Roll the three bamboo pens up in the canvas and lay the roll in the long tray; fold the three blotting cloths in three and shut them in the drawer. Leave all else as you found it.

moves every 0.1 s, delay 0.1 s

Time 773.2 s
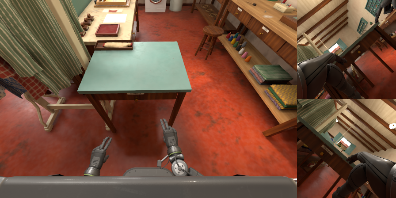C555 R523652309486567573488426566081t513489603i520589604m505590606r492534555l482533550e589617218 L450661287511574566488567427081t512510603i520414605m506410605r491467555l482467550e393596212 E500554

hold
hold
hold
hold
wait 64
done
